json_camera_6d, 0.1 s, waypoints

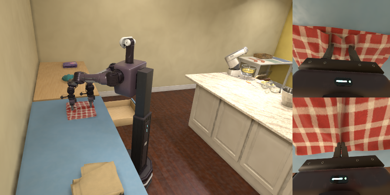R -576 90 2108, -8 90 42, -37 -42 83, 2. L -743 118 2046, -8 90 42, -37 -42 83, 48. Base. Camera 1846, 8 -90 -42
{"right": {"position": [-0.576, 0.090, 2.108], "rotation": [-0.924, 0.090, -0.371, -0.372, -0.421, 0.827], "gripper": 0.002}, "left": {"position": [-0.743, 0.118, 2.046], "rotation": [-0.924, 0.093, -0.371, -0.374, -0.418, 0.828], "gripper": 0.048}, "base": [0.000, 0.000, 0.000]}

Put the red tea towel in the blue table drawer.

{"right": {"position": [-0.576, 0.089, 2.108], "rotation": [-0.925, 0.094, -0.367, -0.371, -0.423, 0.827], "gripper": 0.000}, "left": {"position": [-0.745, 0.114, 2.044], "rotation": [-0.928, 0.088, -0.363, -0.364, -0.424, 0.829], "gripper": 0.048}, "base": [0.000, 0.000, 0.000]}
